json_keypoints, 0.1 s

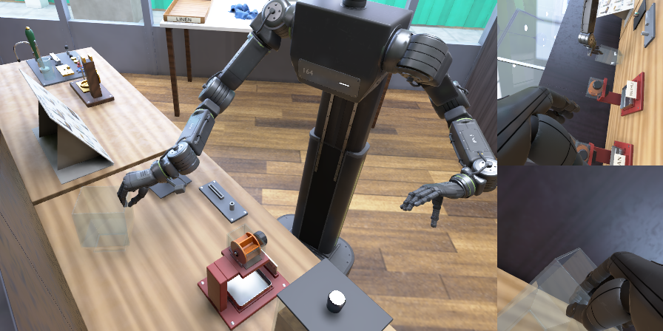R 659 -274 162, 38 -24 -89, 75 -48 45, 0, tips 13 34 104, 16 45 105, 5 42 105, -8 34 49, -17 32 46. L 228 374 220, 72 -3 -69, -41 80 -45, 81, tips 13 10 103, 18 -89 104, 3 -90 105, -11 -90 102, -24 -88 86. Camera 998 377 880, -62 -45 -64, -62 78 5
{"right": {"points": [613.2, -244.7, 269.5, 651.3, -269.1, 158.0, 666.4, -278.6, 167.0], "thumb": [13.3, 34.1, 103.5], "index": [15.8, 45.0, 104.5], "middle": [5.2, 42.3, 104.8], "ring": [-8.0, 34.1, 48.8], "little": [-17.1, 31.6, 45.8]}, "left": {"points": [141.5, 376.7, 302.8, 207.6, 413.6, 197.0, 248.3, 333.6, 242.3], "thumb": [12.6, 10.4, 103.3], "index": [17.7, -89.1, 104.2], "middle": [3.3, -89.6, 105.2], "ring": [-10.5, -90.1, 102.1], "little": [-23.6, -87.9, 85.7]}}

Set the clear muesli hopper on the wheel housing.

{"right": {"points": [612.8, -244.4, 269.7, 651.2, -269.0, 158.2, 666.2, -278.5, 167.3], "thumb": [17.2, 64.3, 85.7], "index": [16.3, 30.0, 96.9], "middle": [3.9, 26.9, 94.9], "ring": [-8.2, 34.2, 48.3], "little": [-16.6, 31.6, 46.1]}, "left": {"points": [141.2, 376.7, 302.8, 207.3, 413.6, 197.0, 248.1, 333.6, 242.4]}}
